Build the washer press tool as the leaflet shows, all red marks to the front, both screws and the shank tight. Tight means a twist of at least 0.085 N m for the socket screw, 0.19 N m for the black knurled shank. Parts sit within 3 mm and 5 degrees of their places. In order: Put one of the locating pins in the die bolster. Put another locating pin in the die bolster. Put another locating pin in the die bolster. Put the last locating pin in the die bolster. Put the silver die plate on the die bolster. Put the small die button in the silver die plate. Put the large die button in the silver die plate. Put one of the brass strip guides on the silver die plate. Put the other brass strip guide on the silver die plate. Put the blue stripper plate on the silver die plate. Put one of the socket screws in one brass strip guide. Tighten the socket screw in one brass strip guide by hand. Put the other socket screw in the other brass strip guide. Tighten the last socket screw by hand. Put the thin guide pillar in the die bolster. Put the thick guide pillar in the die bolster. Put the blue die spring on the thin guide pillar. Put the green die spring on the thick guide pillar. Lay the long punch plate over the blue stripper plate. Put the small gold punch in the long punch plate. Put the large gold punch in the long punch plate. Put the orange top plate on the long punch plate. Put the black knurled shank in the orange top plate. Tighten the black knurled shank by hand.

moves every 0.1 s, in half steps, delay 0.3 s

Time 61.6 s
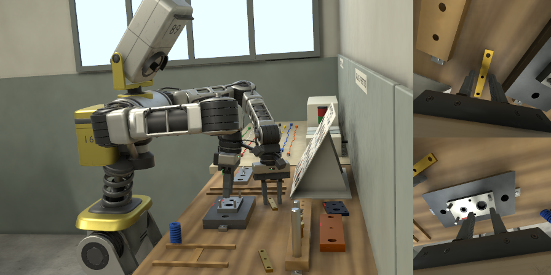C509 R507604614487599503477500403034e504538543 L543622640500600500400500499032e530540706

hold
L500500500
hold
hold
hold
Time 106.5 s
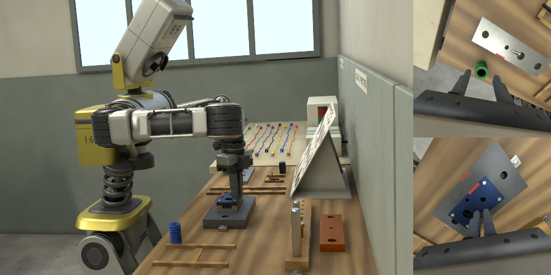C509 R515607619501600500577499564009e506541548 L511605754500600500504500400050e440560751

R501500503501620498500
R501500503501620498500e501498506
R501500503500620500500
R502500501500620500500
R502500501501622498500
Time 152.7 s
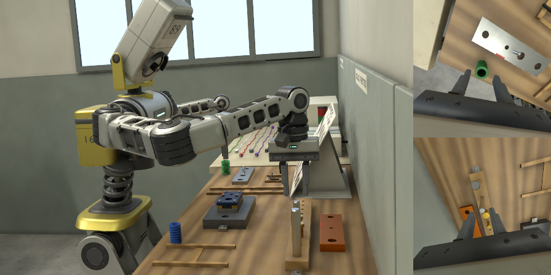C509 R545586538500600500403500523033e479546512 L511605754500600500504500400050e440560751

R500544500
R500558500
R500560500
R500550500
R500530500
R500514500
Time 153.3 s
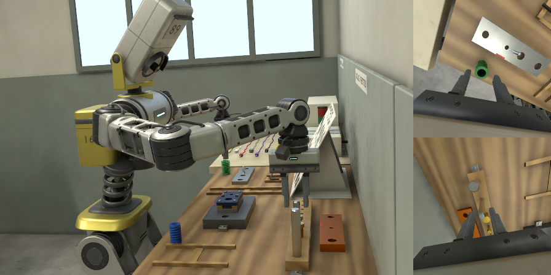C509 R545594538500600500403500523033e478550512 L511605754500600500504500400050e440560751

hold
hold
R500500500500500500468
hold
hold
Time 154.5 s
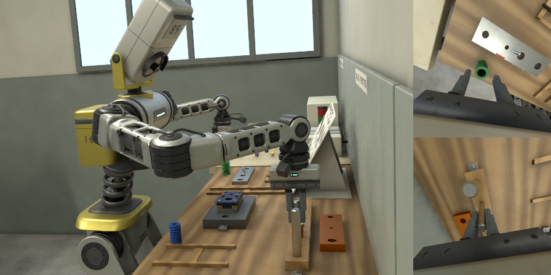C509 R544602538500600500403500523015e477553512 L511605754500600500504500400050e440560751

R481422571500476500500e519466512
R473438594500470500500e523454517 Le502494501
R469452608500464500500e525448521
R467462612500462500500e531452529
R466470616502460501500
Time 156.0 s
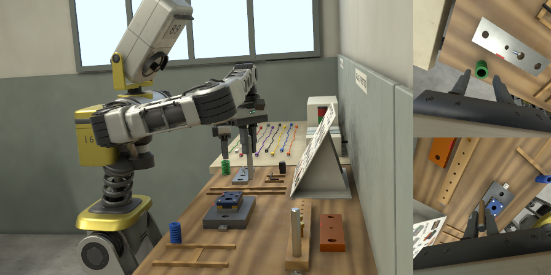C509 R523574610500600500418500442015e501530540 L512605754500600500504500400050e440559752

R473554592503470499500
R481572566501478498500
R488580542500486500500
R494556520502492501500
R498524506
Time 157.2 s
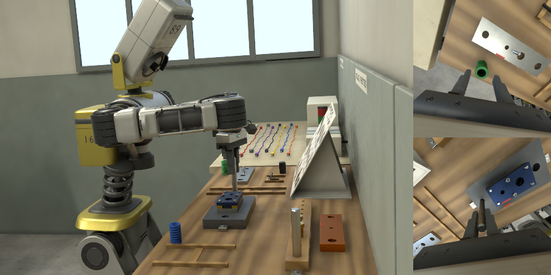C509 R514595642500600500445500417015e510539570 L512605754500600500504500400050e440559752

R500504500
R500502500
hold
hold
R500514500499502497500
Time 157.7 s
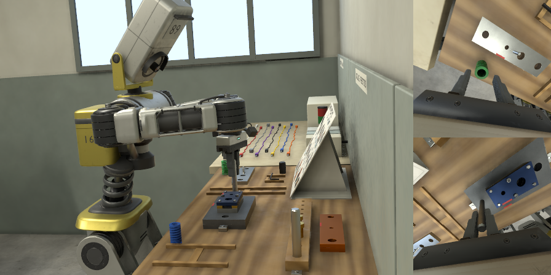C509 R514597642499600500445500417015e510540570 L511605754500600500504500400050e440559752

R500524500
R501524498
R503518499
R502512501
R502508501
hold
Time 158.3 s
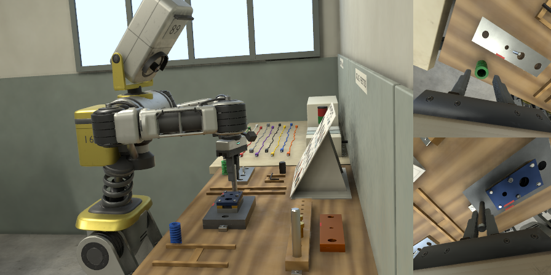C509 R514601642500600500444500417015e510542570 L511605754500600500504500400050e440560752

hold
R501504498500500500510
R501504498500500500508
hold
hold
R500488500
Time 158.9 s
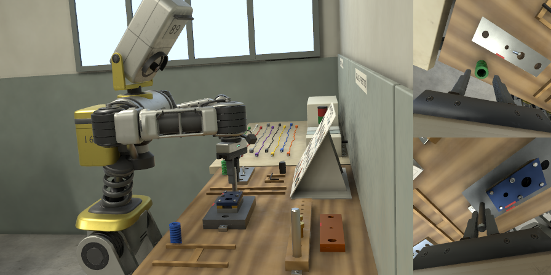C509 R514603642500600500444500417021e510543570 L511605754500600500504500400050e440559752

R500466500
R500446500
R500436500
R502438489500502500500
R507448471500508500500
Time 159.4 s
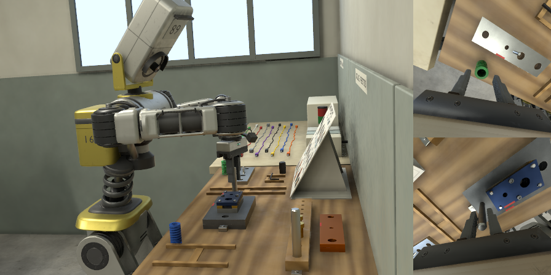C509 R514600642500600500444500417023e510542570 L512605754500600500504500400050e440560752

R514462445500516500513
R519470417500524500500
R523478396500530500500
R525484386499534502500
R526488384499534502500
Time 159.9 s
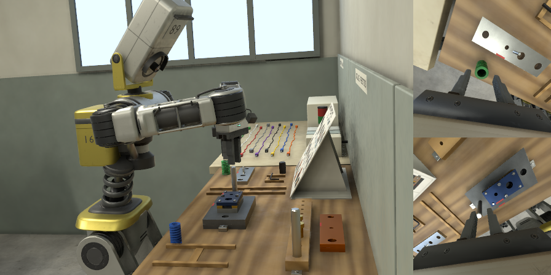C509 R516586636500600500439500421029e509534564 L511605754500600500504500400050e440559752

R526492384500534500500
R525496383500534500500
R526498381499536502500
R527500382499534502500
R526500384498534499500
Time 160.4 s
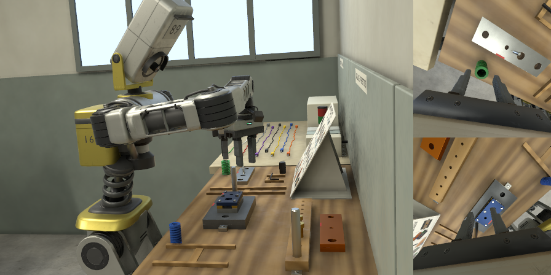C509 R523581606500600501418501442036e500533537 L512605754500600500504500400050e440560752

R526502384498534499500
R526504384500534500500
R527504382500534500500
R527504382497534501500
R526504384497534501500
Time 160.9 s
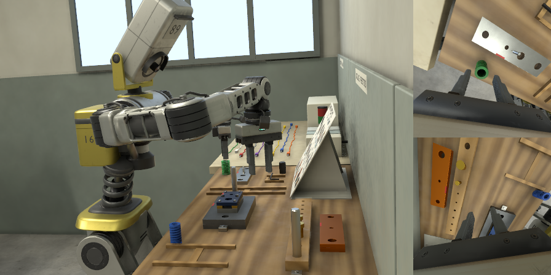C509 R530581574500600500404500471036e485536518 L511605754500600500504500400050e440560752

R528506385500534500500
R526508388500534500500
R523508396498530499500
R519508417498524499500
R514508445498518499500
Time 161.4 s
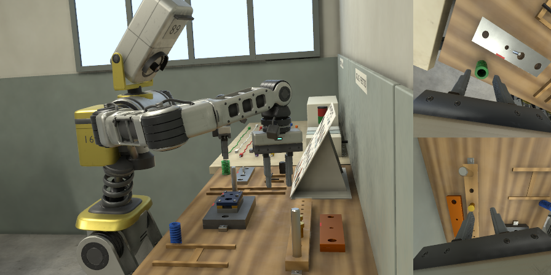C509 R537582543500600501400500503036e474538509 L511605754500600500504500400050e440560752

R508510469498510499500
R503510488
R501508498
hold
R500502500
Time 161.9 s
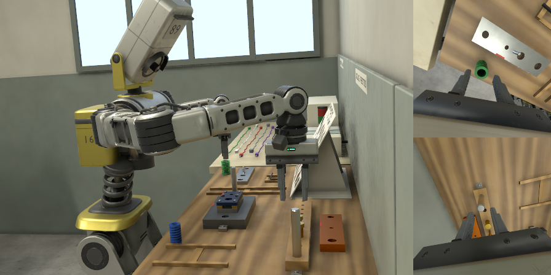C509 R541585524500600500403500523036e471539508 L511605754500600500504500400050e440560752

hold
hold
R500510500
R500524500
R500546500
R501560498
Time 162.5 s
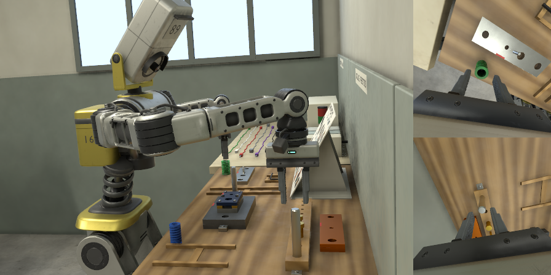C509 R541586523500600500403500523036e471540508 L511605754500600500504500400050e440559752

R500560500
R500548500e498510499
R500530500
R500514500
hold
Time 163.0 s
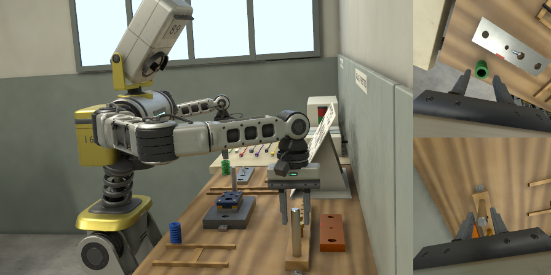C509 R541599523500600500403500523036e471544507 L512605754500600500504500400050e440559752

hold
R500498500500500500464
hold
R500500500
hold
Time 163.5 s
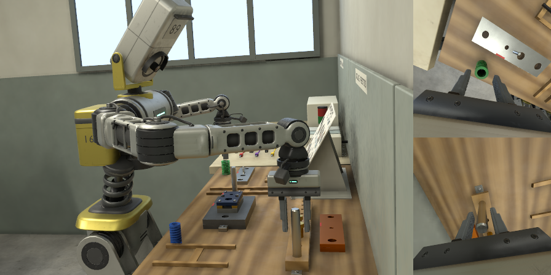C509 R541602523500600500403500523034e471545507 L511605754500600500504500400050e440559752

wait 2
R500476500
R498452503
R493446519500492500500
R481458540500482500500
R467472567500468500500
R456478588500458500500
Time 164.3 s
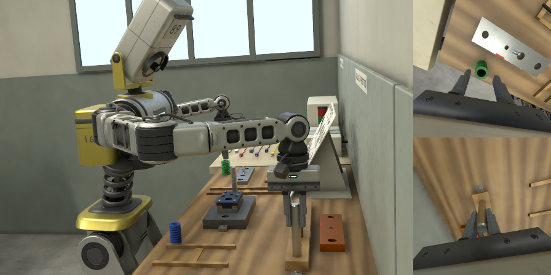C509 R541598523500600500403500523020e471543507 L512605754500600500504500400050e440559752

R449486603502452501500
R447492609502450501500
R446498610500450500500
R445500612500448500500e528496515
R445502612502448501500e541492526
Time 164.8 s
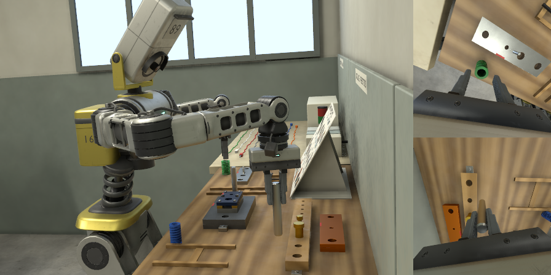C509 R532590542500600500400500492020e470541506 L511605754500600500504500400050e440559752

R446504610501448503500
R446506610500450500500
R446508610500450500500
R450508601502454501500
R458508589502460501500
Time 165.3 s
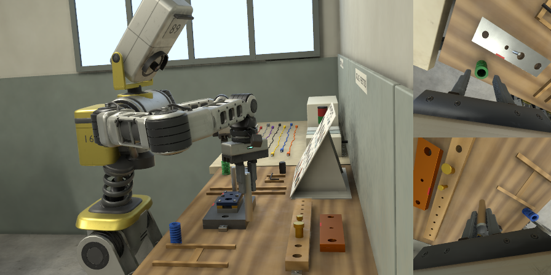C509 R518591572500600500415500448020e478540512 L512605754500600500504500400050e440559752

R468510565500470500500
R479510544500480500500
R492508521
R498504506
R500502500500500500500
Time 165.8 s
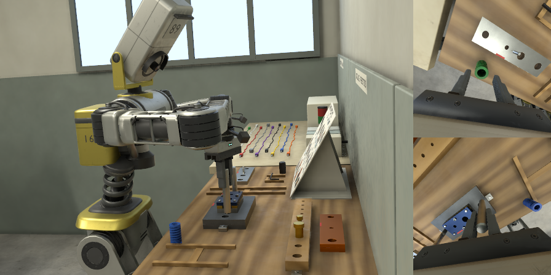C509 R505593596500600499441500419020e493541526 L512605754500600500504500400050e440559752

hold
hold
hold
R500502500
R500506500
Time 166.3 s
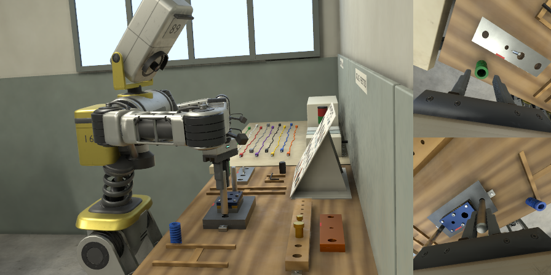C509 R504595599500600500445500417020e495542528 L512605754500600500504500400050e440559752

R498510499
R498510499
hold
R500500500
hold
hold
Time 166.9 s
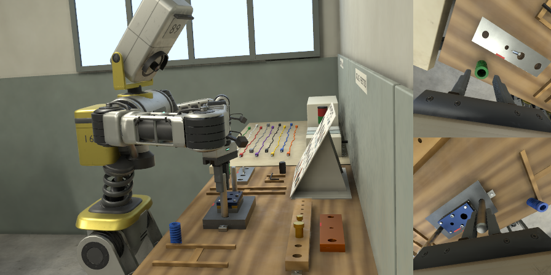C509 R504597599501600500445500417020e495543528 L512605754500600500504500400050e440559752

R500512500
R500524500e499508497
R500524500e500508500
R500516500e499506497
R500510500
R500508500
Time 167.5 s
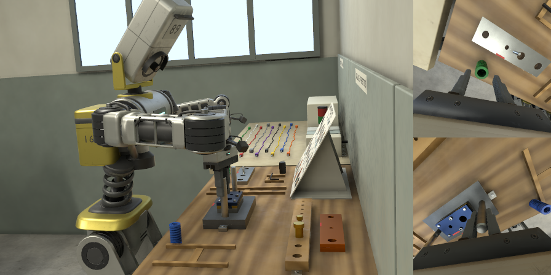C509 R504601599500600500445500417020e495544528 L511606754500600500504500400050e440559752

hold
hold
R498504499500500500510
R498504499500500500507
hold
hold
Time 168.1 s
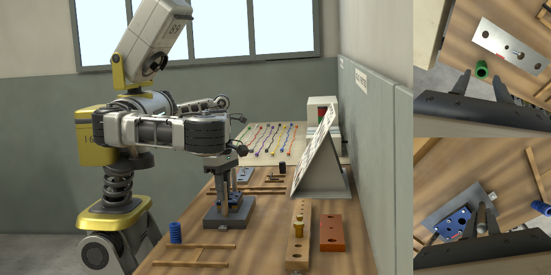C509 R504603599500600500445500417020e495546528 L511605754500600500504500400050e440559752

R500486500
R500464500
R500446500
R500438500
R492442495502496504500
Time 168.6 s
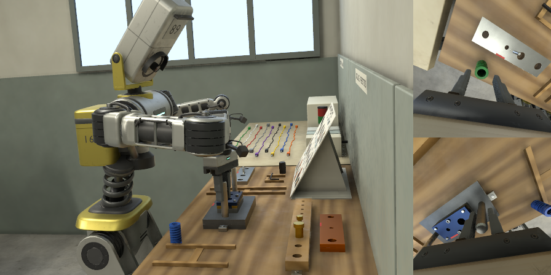C509 R504602599500600500445500417027e495545527 L511605754500600500504500400050e440559752

R477454483505492508500
R456470465508486514520
R434488444512480522500
R416510430513476527500
R408530425514474530500
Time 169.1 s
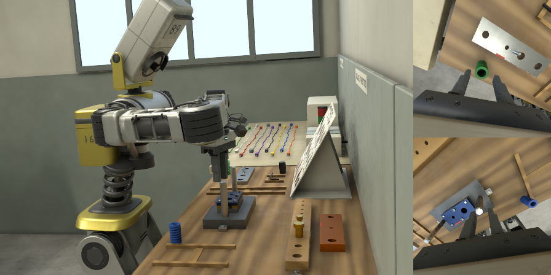C509 R502588597498600501447500415027e493539525 L512606754500600500504500400050e440559752

R411544427513472532500
R418554431510474530500
R434556444506480525500
R454554461503486518500
R473542478501492510500
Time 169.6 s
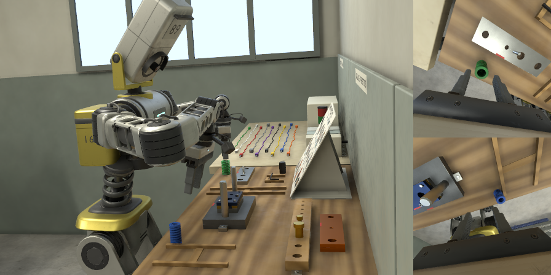C509 R481592580473596510467501406047e470546507 L511605754500600500504500400050e440559752

R489526491501496503500
R498512499
R502504501500500500500
hold
R500500500
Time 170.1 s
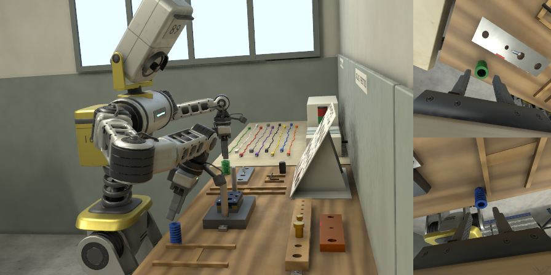C509 R470604570459591509478500402047e458552502 L511605754500600500504500400050e440559752

hold
R498506499
R498516499
R497530501
R500542500
R500538500e502508501
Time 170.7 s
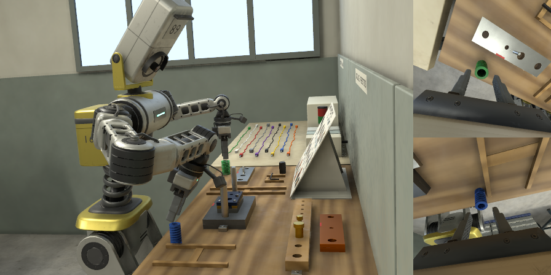C509 R470605570459591509478500402047e458552502 L511605754500600500504500400050e440559752

R500522500
hold
R500502500
R500500500500500500460
R500500500500500500460
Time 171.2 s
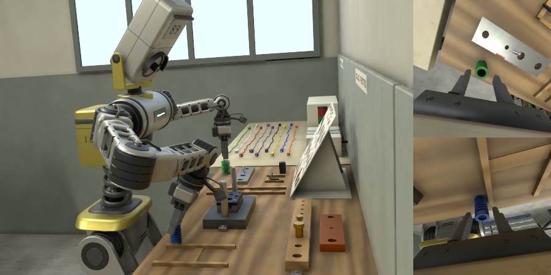C509 R469613570459591509478500402047e458555503 L511605754500600500504500400050e440560752

R500500500500500500460
R500500500500500500490
R500500500500500500490
R500500500500500500490
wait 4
R500482500
R502466504
R511454516500506500500
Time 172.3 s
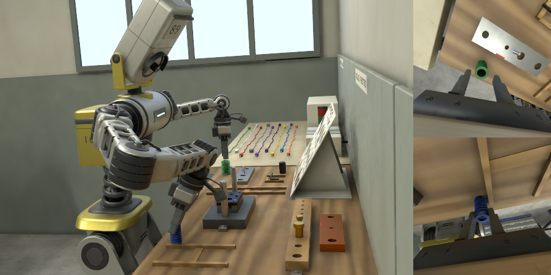C509 R469613570459591509478500402029e458555503 L511605754500600500504500400050e440560752

R522448536500512500500
R540444563500518500500
R552444585500522500500
R560442600500528500500
R562442604500530500500e599474568
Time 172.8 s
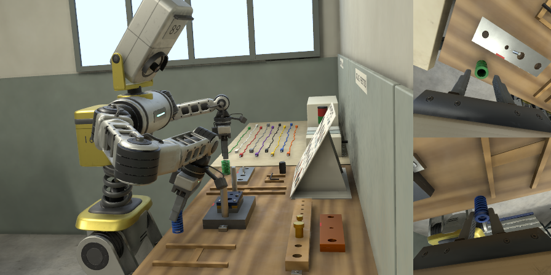C509 R472604574459591511474500403029e462552504 L511605754500600500504500400050e440560752

R564444605502530501500e588468570
R563446606502530501500
R564450607501530498500
R566454606501530498500
R565464603501530498500
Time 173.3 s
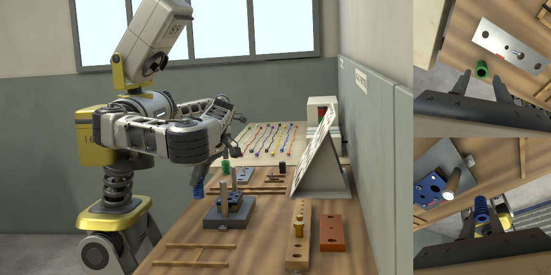C509 R487589600463591520451499413029e488547520 L511605754500600500504500400050e440560752

R565472603500530500500
R560484595500528500500
R553496584501526498500
R542506560501520498500
R529512537501512498500
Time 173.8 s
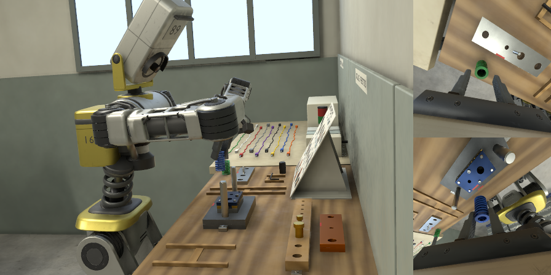C509 R504578628469591529430499429029e504539543 L511605754500600500504500400050e440560752

R515512517
R504510505
hold
hold
hold
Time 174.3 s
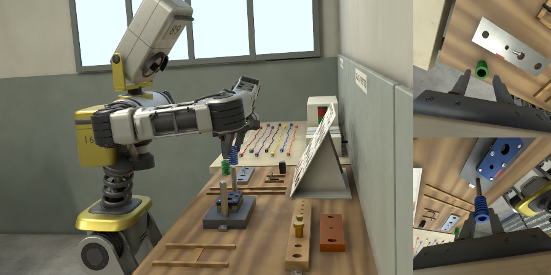C509 R514578643474591534420500440029e508538555 L512605754500600500504500400050e440560752

R501504498
R499508497
R498510499
R500510500
hold
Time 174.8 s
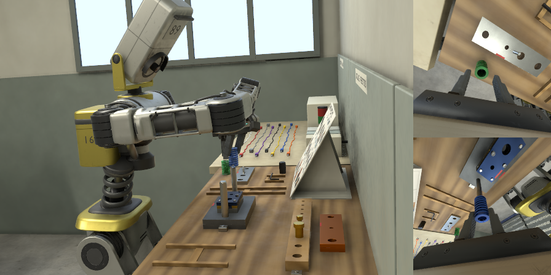C509 R514580643475591534420500440029e508538555 L511605754500600500504500400050e440560752

hold
hold
R500512500
R499528502
R500542500
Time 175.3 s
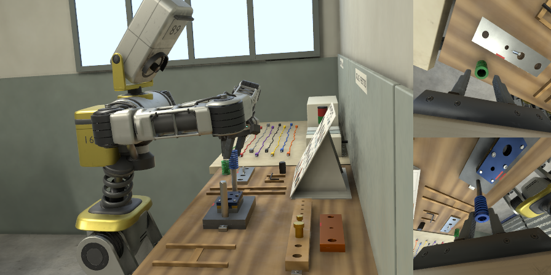C509 R514581643475591534420500440029e508539555 L511605754500600500504500400050e440560752

R500548500
R500550500
R498552499
R500552500
R501550498
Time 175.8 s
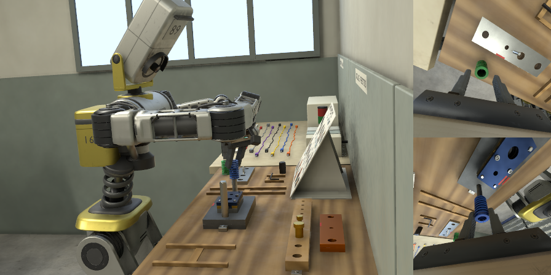C509 R514591643474591534420500440029e508543555 L511605754500600500504500400050e440560752

R500544500
R500538500
R500524500
R500512500
R500504500
